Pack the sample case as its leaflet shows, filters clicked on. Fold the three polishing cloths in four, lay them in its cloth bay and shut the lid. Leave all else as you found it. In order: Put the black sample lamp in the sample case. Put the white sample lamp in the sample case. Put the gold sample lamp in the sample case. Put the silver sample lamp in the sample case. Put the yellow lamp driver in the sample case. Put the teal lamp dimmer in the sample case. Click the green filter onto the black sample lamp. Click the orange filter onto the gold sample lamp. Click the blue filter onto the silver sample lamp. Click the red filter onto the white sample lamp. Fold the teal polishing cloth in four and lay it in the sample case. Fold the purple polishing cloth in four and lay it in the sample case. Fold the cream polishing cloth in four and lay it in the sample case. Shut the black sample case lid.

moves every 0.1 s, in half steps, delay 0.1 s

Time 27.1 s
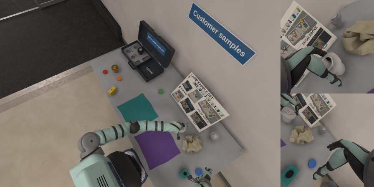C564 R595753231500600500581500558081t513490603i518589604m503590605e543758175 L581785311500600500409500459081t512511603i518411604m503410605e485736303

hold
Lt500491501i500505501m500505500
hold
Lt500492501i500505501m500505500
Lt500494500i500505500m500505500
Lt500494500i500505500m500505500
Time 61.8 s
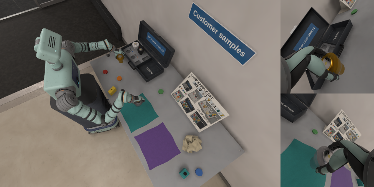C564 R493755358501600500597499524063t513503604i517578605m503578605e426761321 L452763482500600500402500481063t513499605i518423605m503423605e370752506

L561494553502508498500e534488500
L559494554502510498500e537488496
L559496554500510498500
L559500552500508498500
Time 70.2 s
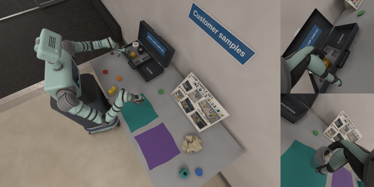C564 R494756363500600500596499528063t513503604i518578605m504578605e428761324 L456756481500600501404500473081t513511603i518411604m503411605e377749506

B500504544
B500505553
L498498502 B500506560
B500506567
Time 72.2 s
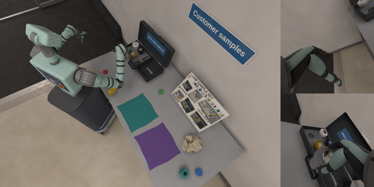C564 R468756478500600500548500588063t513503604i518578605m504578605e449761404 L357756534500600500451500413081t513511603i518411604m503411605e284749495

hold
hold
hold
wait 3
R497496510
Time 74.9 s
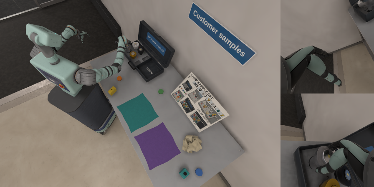C564 R464776526500600500539500592063t513503604i518578605m504578605e445744432 L357756534500600500451500413081t513511603i518411604m503411605e284749495

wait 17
Rt500521498m500492499
hold
hold
hold
hold
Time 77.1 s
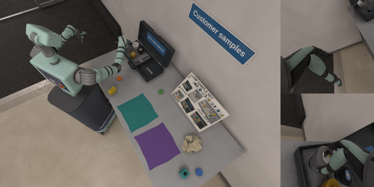C564 R464776526500600500539500592063t513503604i518578605m503578605e445744432 L357756534500600500451500413081t513511603i518411604m503411605e284749495

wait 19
Rt502521499
hold
hold
hold
hold
hold
hold
hold
hold
hold
hold
hold
hold
hold
hold
R500496496502500500500
R500498496504500498500
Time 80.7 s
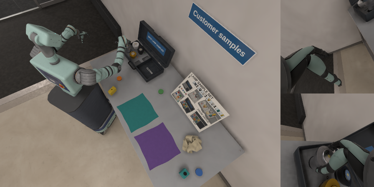C564 R464776526500600501539499592063t513503604i518578605m503578605e445744432 L357756534500600500451500413081t513511603i518411604m503411605e284749495

R498500498506500497500
R498500498508500497500
R498504496506500499500
R500508496504500498500
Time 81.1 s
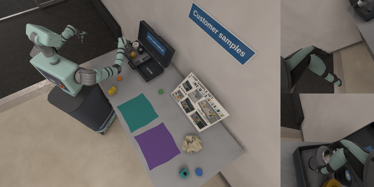C564 R464777526502600505539494592063t513503604i518578605m503578605e445746430 L357756534500600500451500413081t513511603i518411604m503411605e284749495

R500508498
R498508498
R498508498t500521499
R500508498
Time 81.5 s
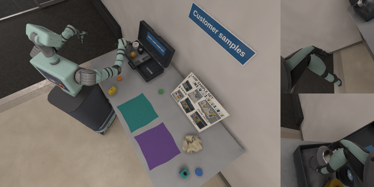C564 R464779527502600506539493592063t513503604i518578605m503578605e445747429 L357756534500600500451500413081t513511603i518411604m503411605e284749495

R500508496502500500500
R498508496
R498506498
R500506498
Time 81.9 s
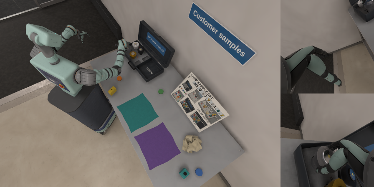C564 R464782526502600507539493592063t512503604i518578605m503578605e445748429 L357756534500600500451500413081t513511603i518411604m503411605e284749495

R500506498
R500506498
hold
hold
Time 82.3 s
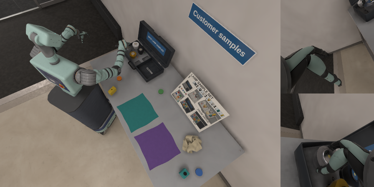C564 R464783527502600507539493592063t512503604i518578605m503578605e444748429 L357756534500600500451500413081t513511603i518411604m503411605e284749495

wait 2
Rt501511500i500492500m500496500
R498498496t500501500i500499500m500500501
Rt500499500i500501500m500501500
Rt500498500i500502500m500501500
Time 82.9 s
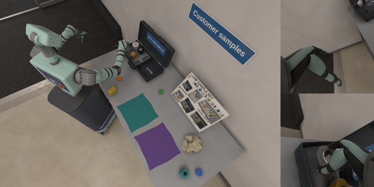C564 R464784527502600507539493592065t512502604i518580605m503580605e444748429 L357756534500600500451500413081t513511603i518411604m503411605e284749495

R500498498t500497500i500502500m500502499
Rt500497500m500502500
Rt500491500i500507500m500508500
Rt501489499i500510498m500508500
Rt501492499i500507499
Ri500501500m500502500
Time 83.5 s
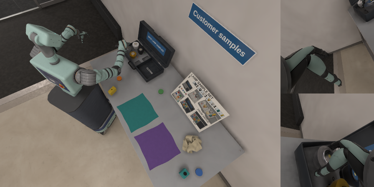C564 R464784527502600507539493592081t512492604i518589604m503588605e444748429 L357756534500600500451500413081t513511603i518411604m503411605e284749495

hold
Ri500499500
hold
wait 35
R500482496
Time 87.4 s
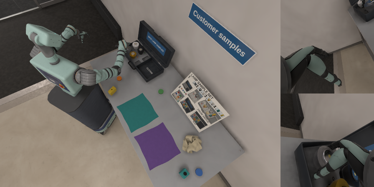C564 R464784527502600507539493592081t513490603i518588604m503589605e444748429 L357756534500600500451500413081t513511603i518411604m503411605e284749495

R498464496t500501501m500499500
R499442494498500500500t500499500i500501500m500501500
R499428486496500502500
R498430464494502503500
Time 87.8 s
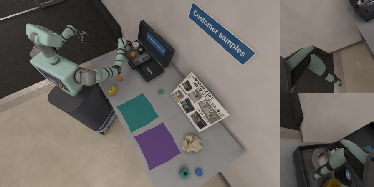C564 R464773525502600506539494592081t513489603i518589604m503589605e446747429 L357756534500600500451500413081t513511603i518411604m503411605e284749495

R496440441492504503500
R496454425492504503500
R499468415494506501500
R502480410496506502500t500501500e507534450
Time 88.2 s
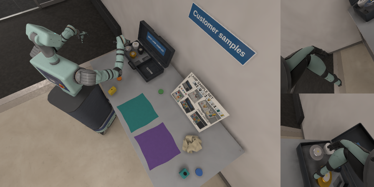C564 R463763510500600501542499591081t513489603i518589604m503590605e447752423 L357756534500600500451500413081t513511603i518411604m503411605e284749495

R502486410498506502500e508534447
R505490410498508500500
R507492410498508500500
R507494418498506502500
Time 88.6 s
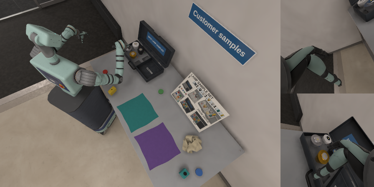C564 R464760491500600501547499588081t513490603i518589604m503590605e448760410 L357756534500600500451500413081t513511603i518411604m503411605e284749495

R505498430498504502500
R505498450498504500500
R503498468
R502498484
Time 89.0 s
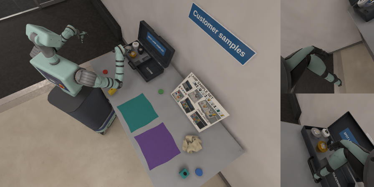C564 R466760480500600500549500587081t513490603i518589604m503590605e447763403 L357756534500600500451500413081t513511603i518411604m503411605e284749495

hold
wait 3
R498498498
R498498500
R498498500
